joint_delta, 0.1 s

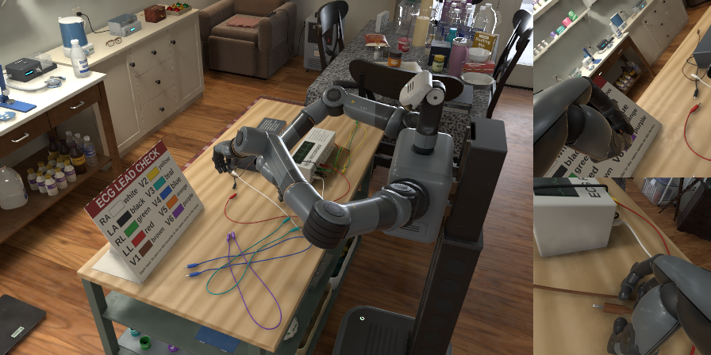R joints 97 35 -112 81 -73 92 26, 488 -125 8, 26 -18 -95, -80 -59 -10, 12, tips 17 27 107, 26 66 109, 6 44 75, -13 40 67. L joints 90 83 -72 117 87 -48 31, 614 142 295, 16 -11 -98, -84 51 -20, 0, tips 16 -42 122, 24 -52 125, 6 -52 125, -13 -52 121. Torso joints 571. Base. Camera 85 1288 1129, 27 -78 -57, -94 -33 0

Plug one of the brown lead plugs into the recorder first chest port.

R496489501485501500498501t500500500i500500500m500500499r500500500 L500500500501500500501500t500499500i500501500m500501499r500500500 B500500500
